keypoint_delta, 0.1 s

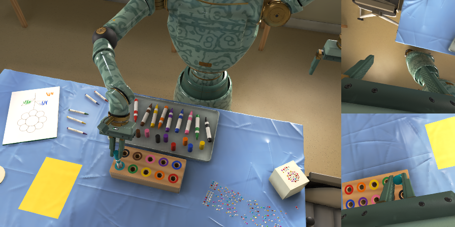R -179 907 506, -12 86 -49, -97 0 24, 18. L 549 742 727, 0 100 0, -97 0 23, 110. Base. Camera 1046, 0 80 60, 100 -1 0

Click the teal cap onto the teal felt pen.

R500520498483503509517503501 L500500500 B500500500
